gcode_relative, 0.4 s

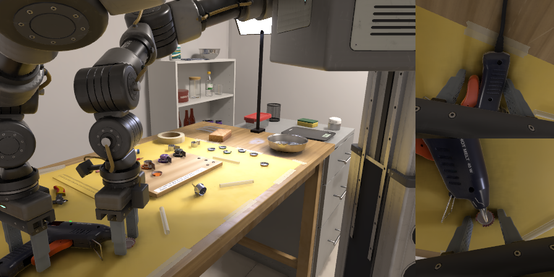R 440 81 13, 0 -1 -100, -19 -98 1, 43. L 595 135 19, 0 0 -100, 87 -49 0, 64. Base. Camera 291 580 357, -1 -96 -28, -100 1 0

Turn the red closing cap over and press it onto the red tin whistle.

T1 G91 G1 X0.4 Y-0.1 Z5.1 A0.1 B0.0 C-0.1 S43.1
T2 G91 G1 X-2.1 Y1.8 Z-0.4 A0.0 B0.0 C-0.1 S73.8
